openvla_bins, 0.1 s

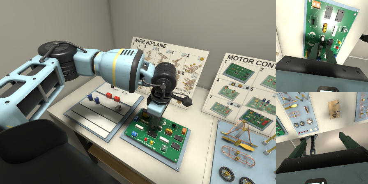R 491 136 97, 0 75 66, 85 34 -39, 110. L 78 113 507, 0 75 66, -51 57 -64, 26. Base. Head 31 41. Camera 491, 0 -75 -66

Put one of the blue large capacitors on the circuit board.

128 128 128 128 128 128 255 111 122 135 128 128 128 78 128 128 128 128 128
